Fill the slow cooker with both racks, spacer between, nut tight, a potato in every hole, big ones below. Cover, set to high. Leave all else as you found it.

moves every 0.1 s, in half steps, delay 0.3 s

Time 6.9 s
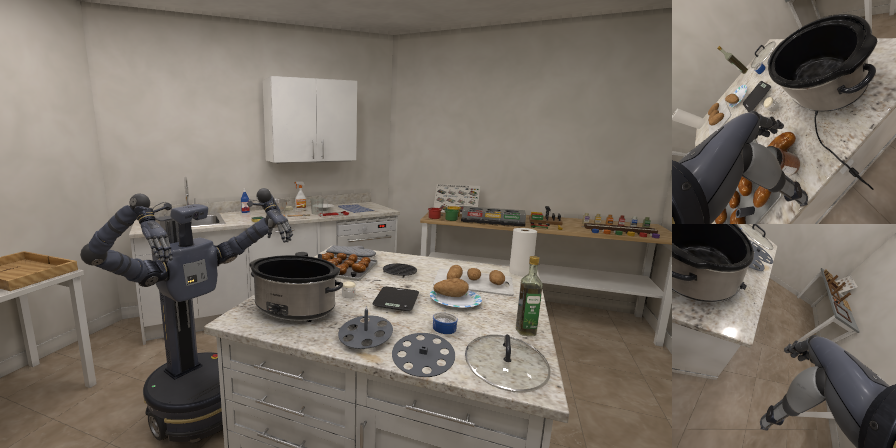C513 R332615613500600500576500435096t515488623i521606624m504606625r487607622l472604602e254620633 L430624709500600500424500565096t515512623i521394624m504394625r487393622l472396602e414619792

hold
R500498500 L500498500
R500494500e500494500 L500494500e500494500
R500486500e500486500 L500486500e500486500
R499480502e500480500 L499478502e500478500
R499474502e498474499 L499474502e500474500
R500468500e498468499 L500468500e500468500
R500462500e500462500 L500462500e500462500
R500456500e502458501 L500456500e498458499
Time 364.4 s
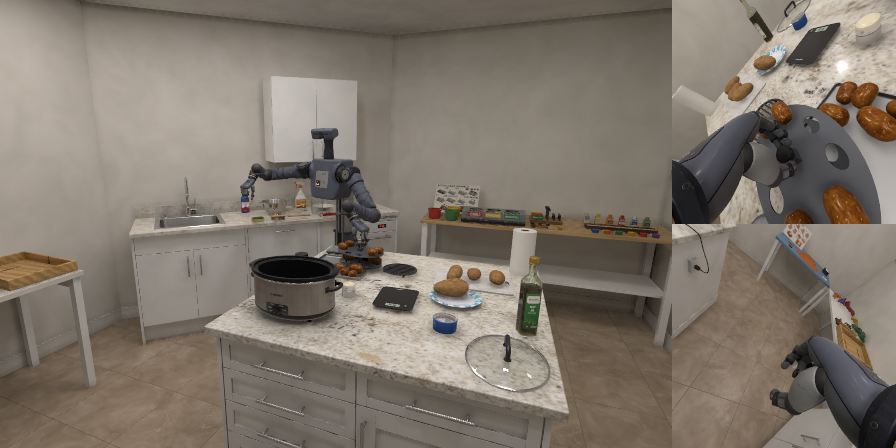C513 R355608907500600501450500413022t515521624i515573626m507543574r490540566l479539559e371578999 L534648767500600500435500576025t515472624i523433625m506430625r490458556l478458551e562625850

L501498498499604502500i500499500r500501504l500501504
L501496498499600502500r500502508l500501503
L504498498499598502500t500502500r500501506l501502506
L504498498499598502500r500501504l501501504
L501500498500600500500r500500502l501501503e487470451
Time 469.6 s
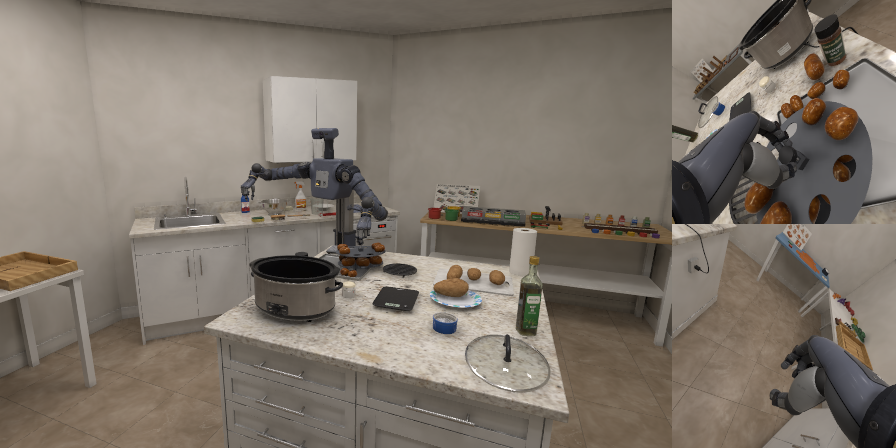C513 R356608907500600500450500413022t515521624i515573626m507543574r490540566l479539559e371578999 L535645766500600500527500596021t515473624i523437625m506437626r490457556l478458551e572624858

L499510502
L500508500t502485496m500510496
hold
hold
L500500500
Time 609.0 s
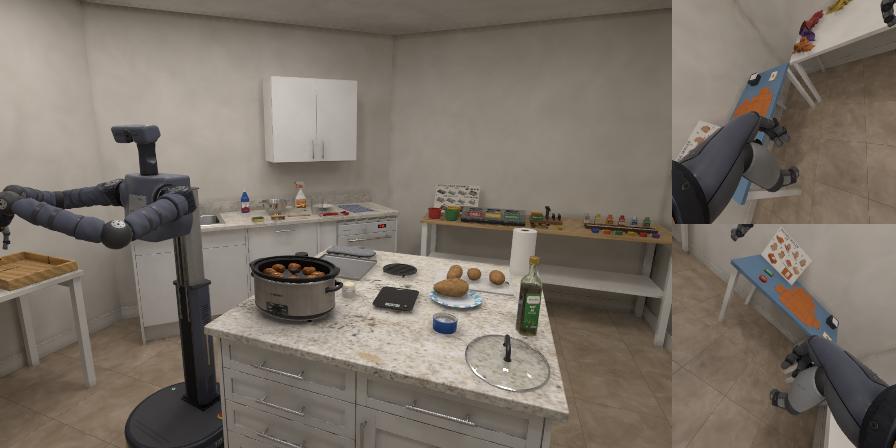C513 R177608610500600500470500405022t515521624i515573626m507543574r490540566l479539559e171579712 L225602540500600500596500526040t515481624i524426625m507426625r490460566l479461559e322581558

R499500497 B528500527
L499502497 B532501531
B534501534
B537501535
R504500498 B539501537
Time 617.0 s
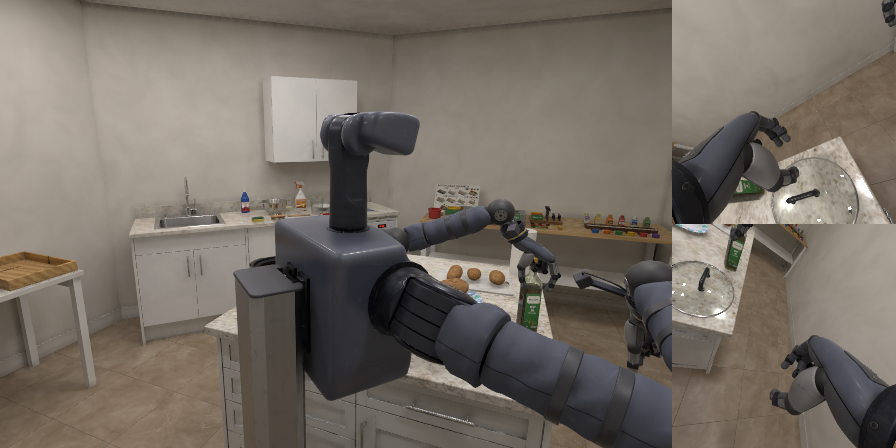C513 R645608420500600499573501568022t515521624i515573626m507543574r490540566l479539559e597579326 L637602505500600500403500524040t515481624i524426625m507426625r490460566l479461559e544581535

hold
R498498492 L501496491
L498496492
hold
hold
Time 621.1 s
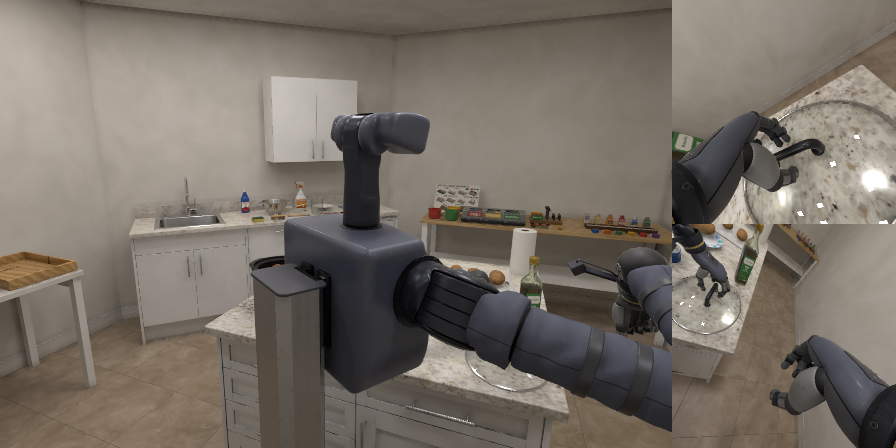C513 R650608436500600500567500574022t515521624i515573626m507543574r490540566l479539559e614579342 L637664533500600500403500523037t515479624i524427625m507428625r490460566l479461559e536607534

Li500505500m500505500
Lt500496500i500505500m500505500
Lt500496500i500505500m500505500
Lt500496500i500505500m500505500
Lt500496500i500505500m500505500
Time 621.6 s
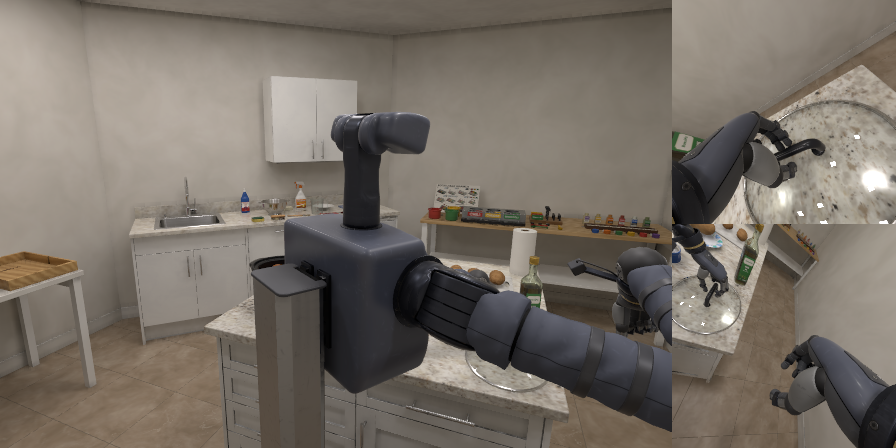C513 R650608436500600500567500574022t515521624i515573626m507543574r490540566l479539559e614579342 L637664533500600500403500523023t515473624i524435625m507435625r490460566l479461559e536607534

Lt500496500i500505500m500501500
Lt500496500i500505500
Lt500496500i500506500
Lt500496500i500501500
Lt500496499i499503499m500503499r500500499
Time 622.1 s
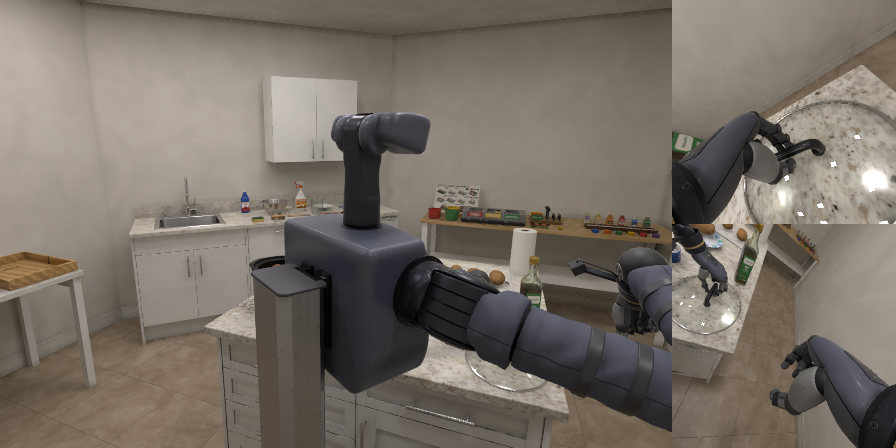C513 R650608436500600500567500574022t515521624i515573626m507543574r490540566l479539559e614579342 L638664533500600500403500523011t515467624i524442626m507440626r490460566l479461559e536607534

Lt501489496i498507497m499507497r500500497l500500498
Lt502483493i497511495m499510495l501500497
Lt502482493i498511495r500500497
Li498511495m500510496r500500497l501499497
Lr500500497
L500492500i498510497m499509497r500500497l501499498
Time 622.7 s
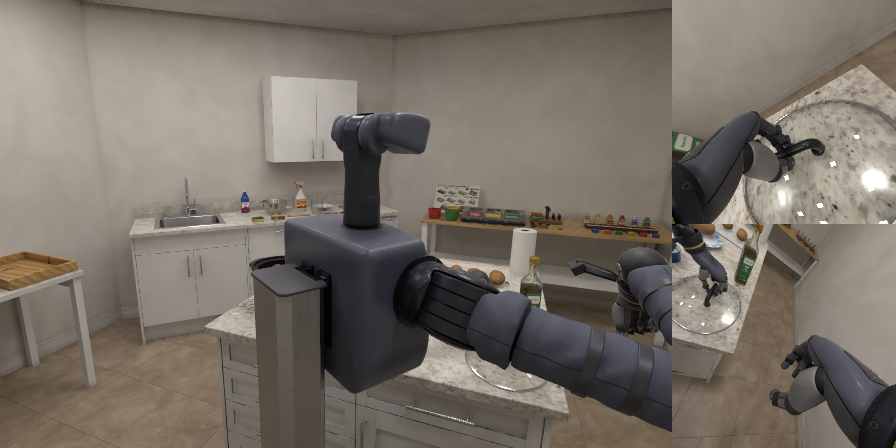C513 R650608436500600500567500574022t515521624i515573626m507543574r490540566l479539559e614579342 L638664533500600500403500523006t515464624i524444626m506441625r490460564l479461558e536607534

L500476500t502483494r500500497l500500498
L500454500
L500428500i497510496r500499497l500500498
L499408497
L498404499e499462525
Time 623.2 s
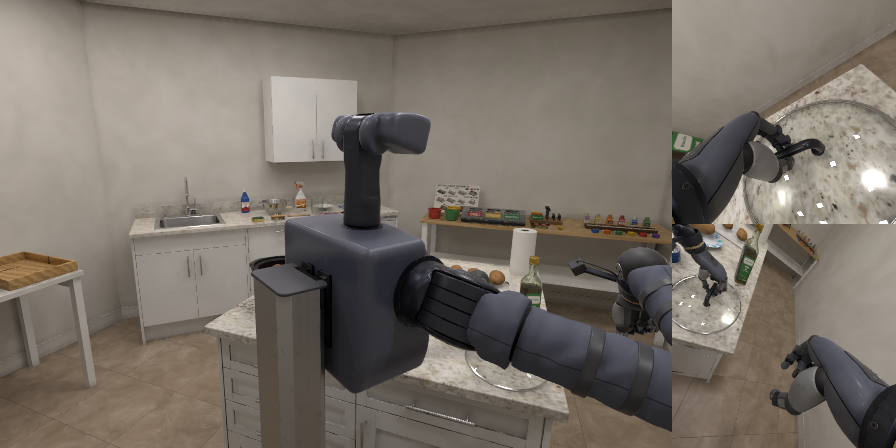C513 R651608436500600499567500574022t515521624i515573626m507543574r490540566l479539559e614579342 L637664533500600500403500523005t515464624i524445626m506442625r490460560l479460554e536607535

L498410499r499499499l500499499e501462522
L498430499e504470514
L499450497e502478508
L498472499r500499499l500499499e502488504
Le502494501
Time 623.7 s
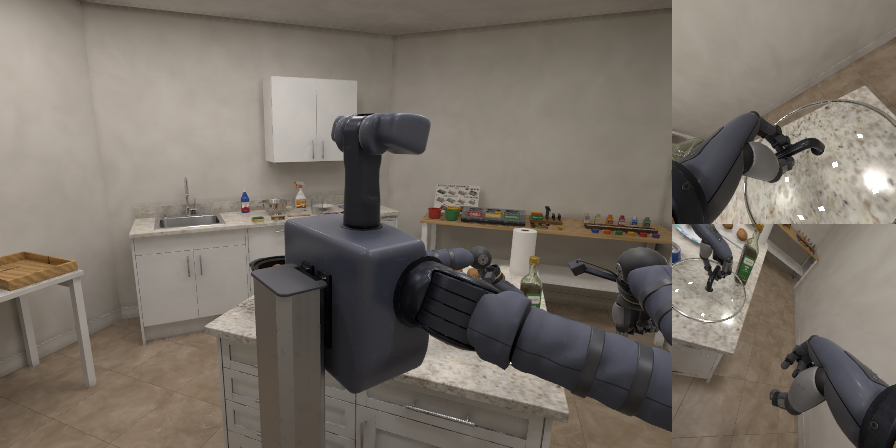C513 R650608436500600500567500574022t515521624i515573626m507543574r490540566l479539559e615579342 L638643533500600500403500523005t515464624i523445626m506443625r490459557l479460552e535599540

hold
hold
hold
hold
L498494496
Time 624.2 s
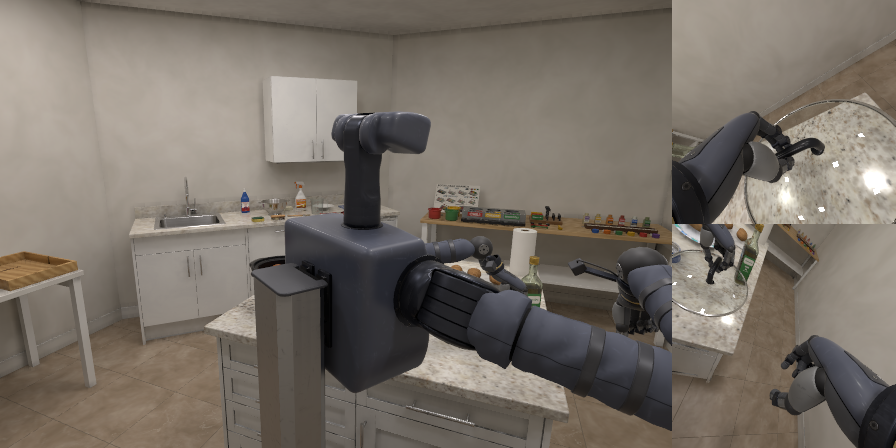C513 R651608436500600499567500574022t515521624i515573626m507543574r490540566l479539559e614579342 L638637533500600500403500523005t515464624i523445626m506443625r490458556l478458551e536596541

hold
L499492497
hold
hold
hold
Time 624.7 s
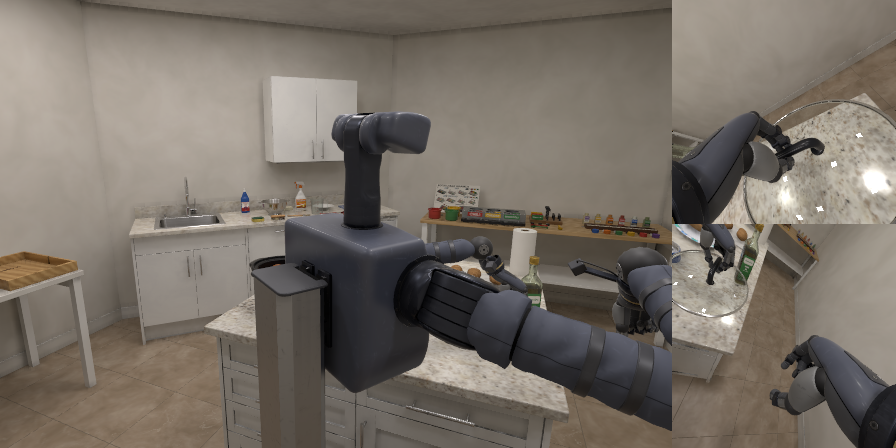C513 R651608436500600499567500574022t515521624i515573626m507543574r490540566l479539559e614579342 L638637533500600500403500523005t515464624i523445626m506443625r490458556l478458551e536596541

L496480500500496500500
L493464500500494500500
L491446504501490498500
L488434505500488500500
L483420506500484500500
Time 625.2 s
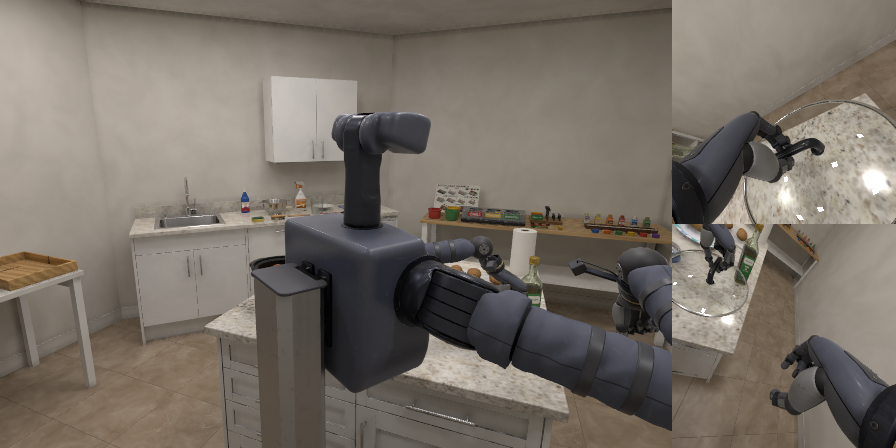C513 R651608436500600499567500574022t515521624i515573626m507543574r490540566l479539559e614579342 L638636533500600500402500522005t515464624i523445625m506443625r490458556l478458551e536596542

L478410510502480501500
L461410524505474503500
L445418535507472504500e463462536
L429442551507470504500e448468542
L419464560509472505500
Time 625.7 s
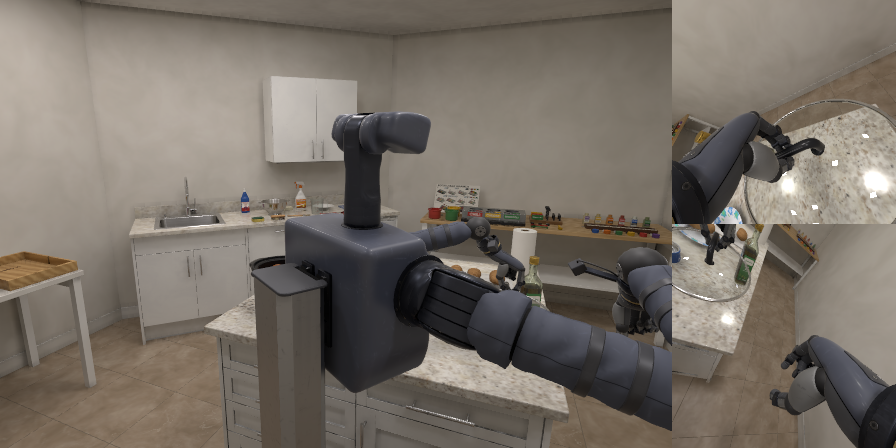C513 R651608436500600499567500574022t515521624i515573626m507543574r490540566l479539559e614579342 L634618535500600500400500508005t515464624i523445625m506443625r490458556l478458551e533589546

L415482564509474508500
L415490564509474508500
L414494561509474508500
L414492561511476509500
L416492562511476509500
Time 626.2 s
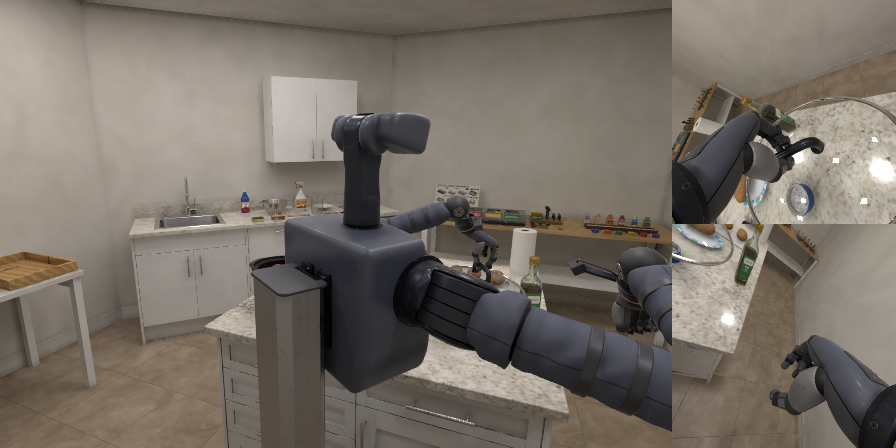C513 R650608436500600500567500574022t515521624i515573626m507543574r490540566l479539559e614579342 L615605549495600507402497481005t515464624i523445625m506443625r490458556l478458551e519583556

L416492562509476508500
L414492561508476507500
L412492560508476507500e430482513
L411492557509478505500
L410492556507478504500t500483494r500499499
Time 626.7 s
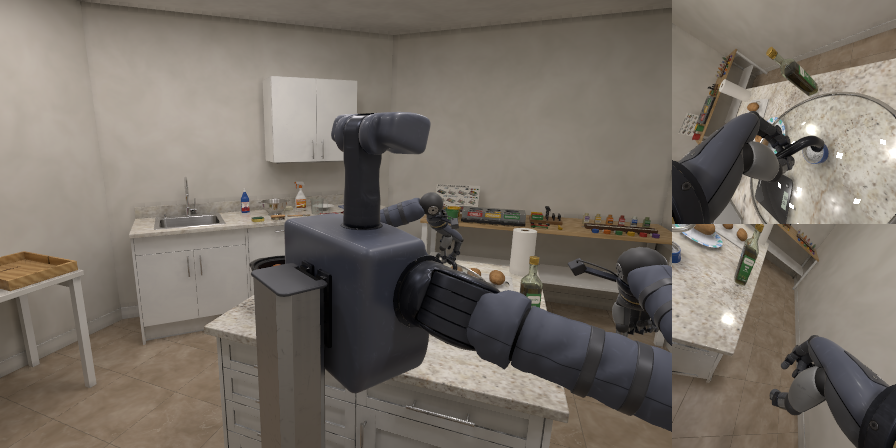C513 R650608436500600500567500574022t515521624i515573626m507543574r490540566l479539559e614579342 L592605567486598514409493458005t515464624i523445625m506442625r490458556l478458551e501582562

L409494554505478503500
L409494554505480503500
L407494553503482502500
L406492550504482500500
L406494547503482499500
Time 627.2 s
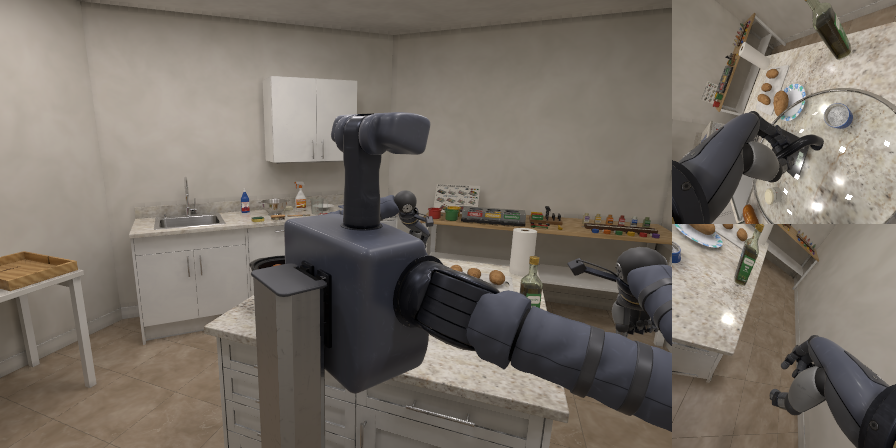C513 R650608436500600499567500574022t515521624i515573626m507543574r490540566l479539559e614579342 L567604584479596516421493439004t515463624i523445625m506442625r490457556l478458551e480578564

L404494546501482498500
L402494545502484497500
L402496542500486496500
L400496541499486495500
L398494540499486495500
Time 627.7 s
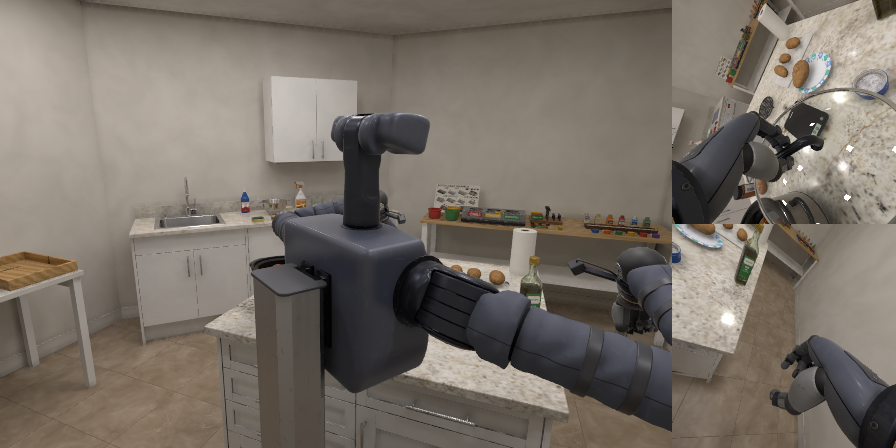C513 R650608436500600499567500574022t515521624i515573626m507543574r490540566l479539559e614579342 L541605598477596515432495427004t515463624i523446625m506442626r490457555l478458551e458573560

L398494536498488492500
L399496534496490491500e438460451
L398496536498490492500e446466450
L398494536499490490500e456474456
L397496535496490491500
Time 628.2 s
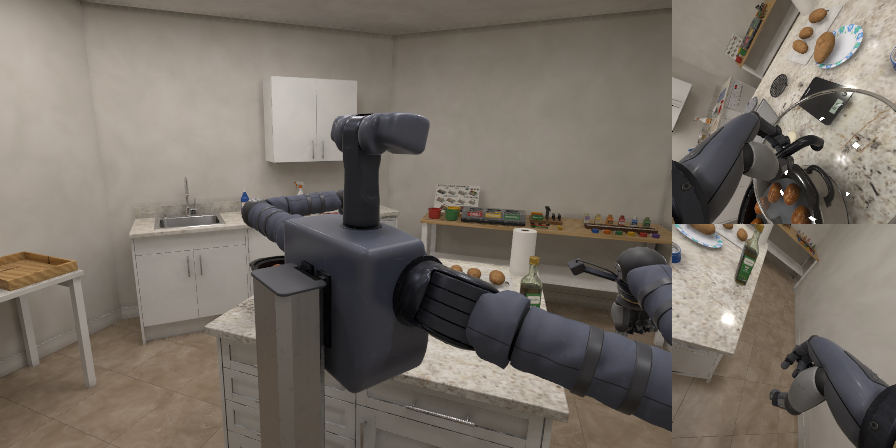C513 R650608436500600499567500574022t515521624i515573626m507543574r490540566l479539559e614579342 L514605610481598511442498419004t515463624i523445625m506442626r490457555l478458551e437560549

L397496535496488491500
L397496535496488491500
L401494535497490489500m500509495
L409496530498490492500
L418500526499488495500
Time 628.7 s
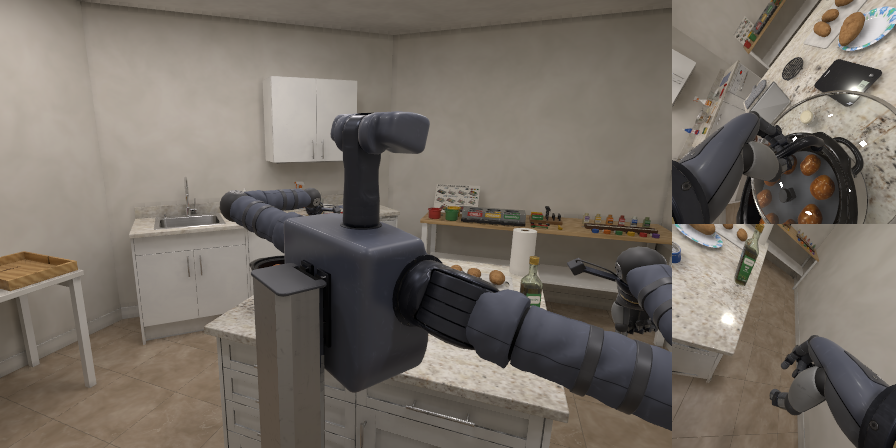C513 R650608436500600499567500574022t515521624i515573626m507543574r490540566l479539559e614579342 L486606620489599505450499413004t514463624i523446625m506442626r490457555l478458551e425553537

L437510521499484495500
L453518517499478497500
L473520510501480498500
L488516505502484501500
L496506500502490501500
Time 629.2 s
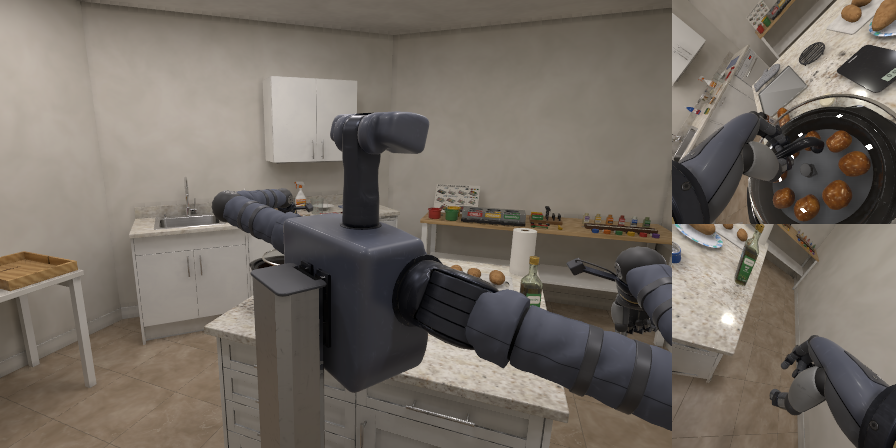C513 R650608436500600499567500574022t515521624i515573626m507543574r490540566l479539559e614579342 L463608629496600502461500408004t514463624i523446625m506443625r490457555l478458551e422553533

L499496497
hold
hold
hold
hold
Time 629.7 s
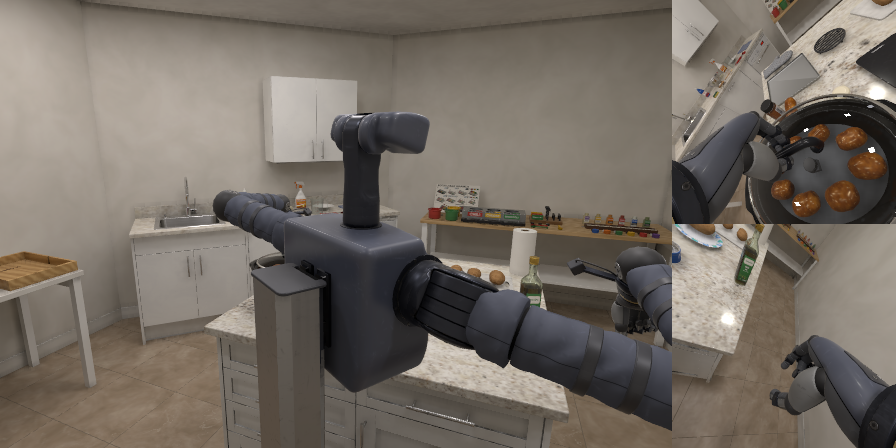C513 R650608436500600499567500574022t515521624i515573626m507543574r490540566l479539559e614579342 L459613631497600502472501404004t514463624i523446625m506443625r490457555l478458551e422553533

L502492497
L505492496
hold
Lt503484494
hold
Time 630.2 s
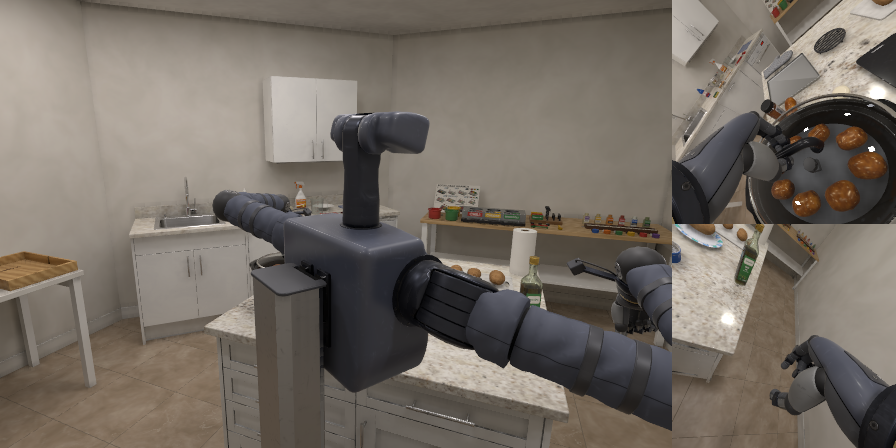C513 R650608436500600499567500574022t515521624i515573626m507543574r490540566l479539559e614579342 L459613631497600502472501404004t514463624i523446625m506443625r490457555l478458551e422553533

hold
L494502494498496496500
L488512493496490495500
L488514493498492496500
L492512493499494497500
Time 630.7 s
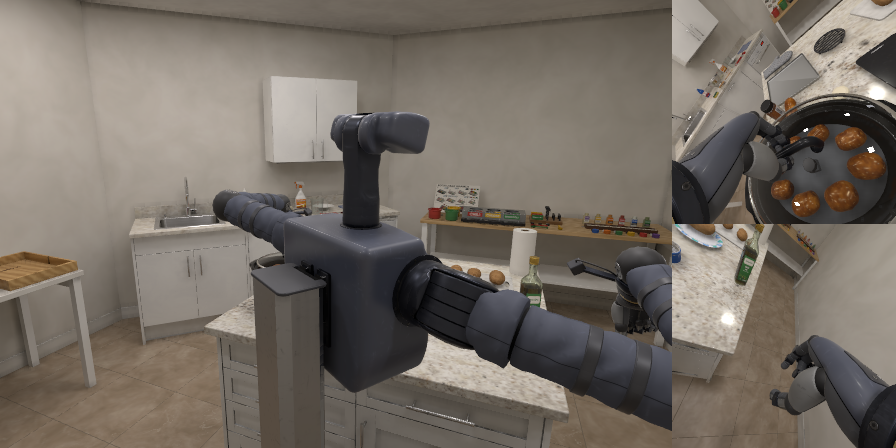C513 R650608436500600499567500574022t515521624i515573626m507543574r490540566l479539559e614579342 L459613631497600502472501404004t515463624i523445625m506443625r490457555l478458551e422553533

L498510496
L499510497
L499508497
L498512496t501488496i499508497m500506497
Lt500496499i500503499m500502499
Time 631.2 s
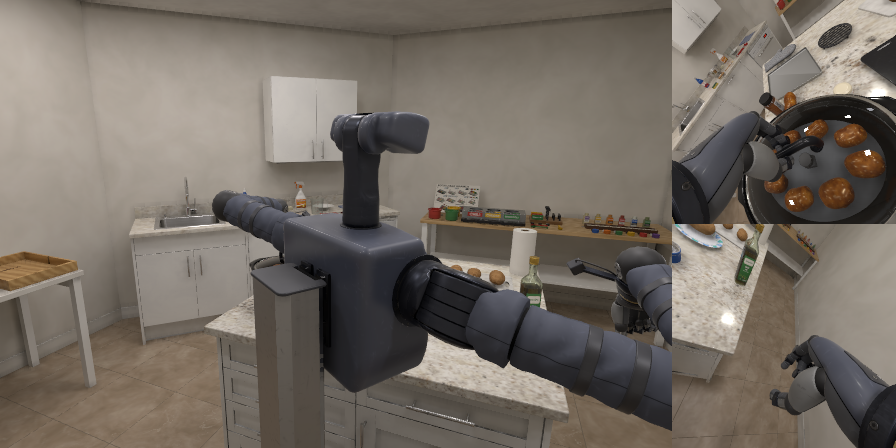C513 R650608436500600499567500574022t515521624i515573626m507543574r490540566l479539559e614579342 L457618630500600500478500402003t515463624i523445625m506443625r490457555l478458551e422553533

Lt500501500i500499500m500499500
Lt500504500i500498500m500496500
Lt500505500i500497500m500496500
Lt500505500i500497500m500496500
Lt500513501i501485500m500488500r500502504l500502504
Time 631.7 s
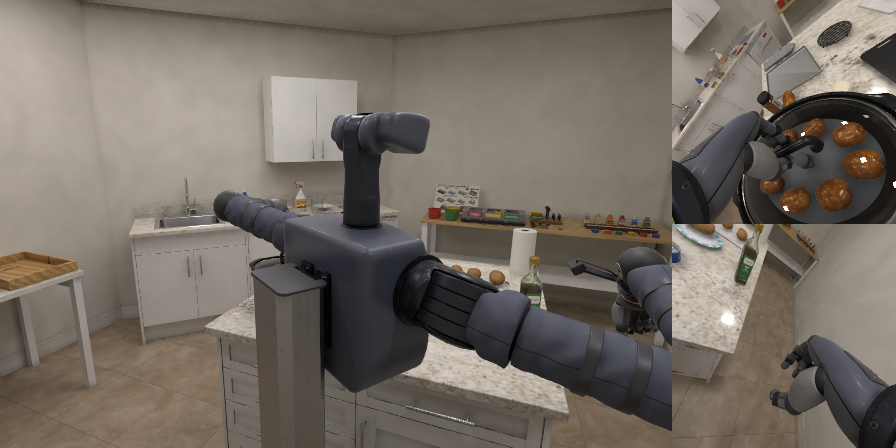C513 R650608436500600499567500574022t515521624i515573626m507543574r490540566l479539559e614579342 L457620630500600500478500402003t515462623i524444626m506443625r490457555l478458551e422553534

Lt500514501i501480499m499483500r500501503l500501503
Li499486499m500488500r500502507l501502506
Lt500506500i499495499m500496500r500501504l500500504
Li499501500
Lr500500502l500500502
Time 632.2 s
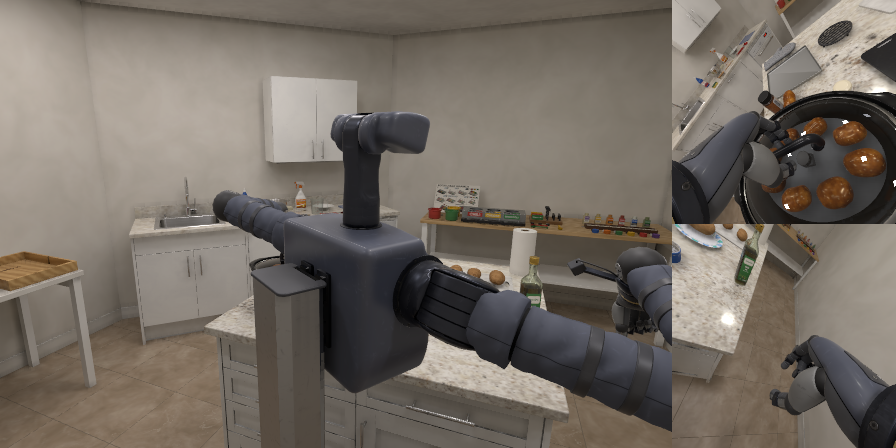C513 R650608436500600500567500574022t515521624i515573626m507543574r490540566l479539559e614579342 L457620629500600500478500402029t515474624i525430626m506430625r490459558l478460553e422553534

Lt500501500r500500502
Li500501500r500500502
L500500500r500500502l501500501
Lr500500502
hold
Ll500501501
hold
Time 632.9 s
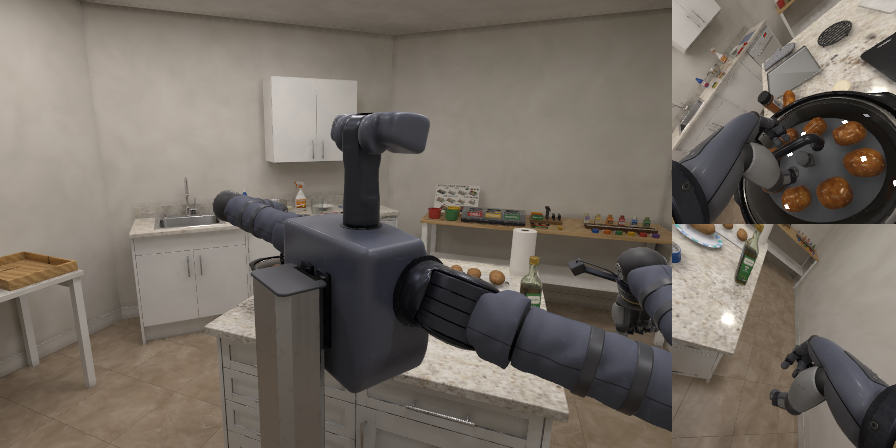C513 R650608436500600500567500574022t515521624i515573626m507543574r490540566l479539559e614579342 L457620629500600500478500402040t515480624i524426625m506426625r490460565l479460559e422553534

L500500500
L499502502
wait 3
L500484500
L500466500
L498448499
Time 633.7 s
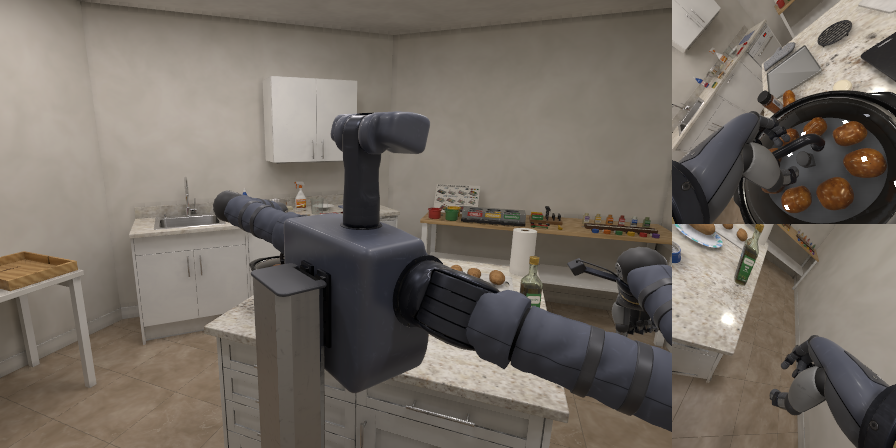C513 R650608436500600500567500574022t515521624i515573626m507543574r490540566l479539559e614579342 L457620630500600500478500402040t515480624i524426625m506426625r490460566l479461560e422553534

L499440497
L498446499
L500462500
L502482501
hold
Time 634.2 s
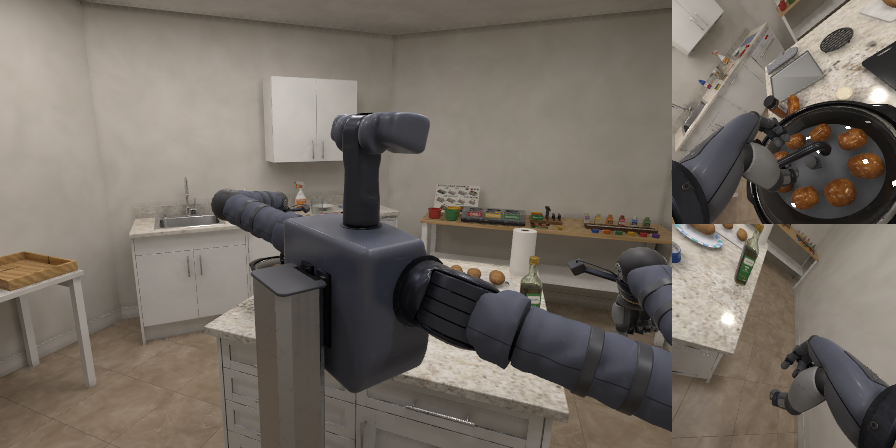C513 R650608436500600500567500574022t515521624i515573626m507543574r490540566l479539559e614579342 L457609629500600500478500402040t515481624i524426625m506426625r490460566l479461560e421552532

L500500500
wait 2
Lt500504501i500495501m500504498
L500500500t500513502i497485502m499519487
Lt500523501i494476501m499527471
Lt500525499i494478499m500525456
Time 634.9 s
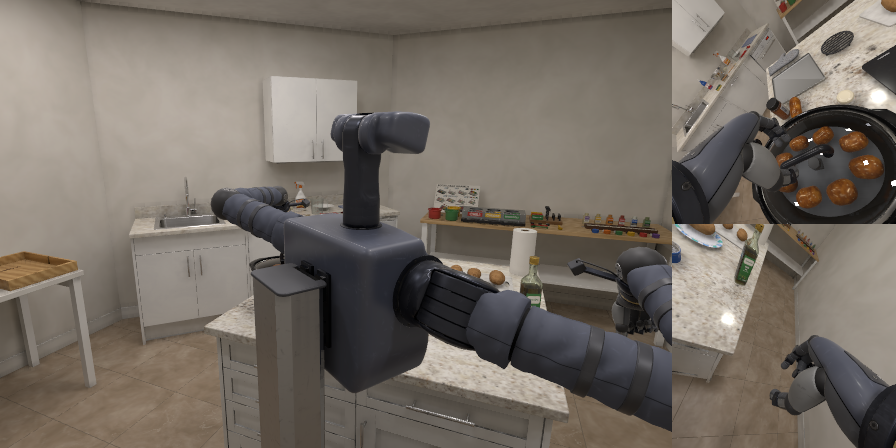C513 R650608436500600500567500574022t515521624i515573626m507543574r490540566l479539559e614579342 L457605630500600500478500402040t515480624i524426625m506426625r490460566l479461560e421551532

Lt500520497i494483496m501513467
Lm501502482
Lm500501494
Lm500500495
Li500498499
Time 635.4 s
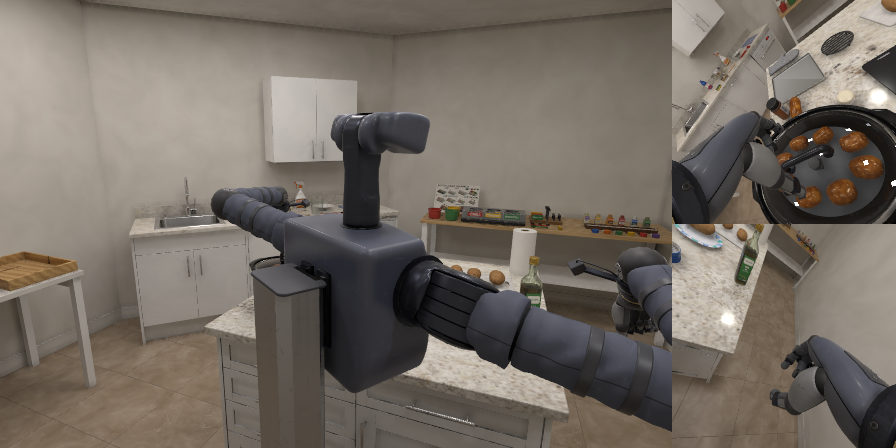C513 R650608436500600500567500574022t515521624i515573626m507543574r490540566l479539559e614579342 L457605630500600500478500402065t515508624i517399625m506456582r490460566l479461560e421551532

hold
hold
hold
hold
hold
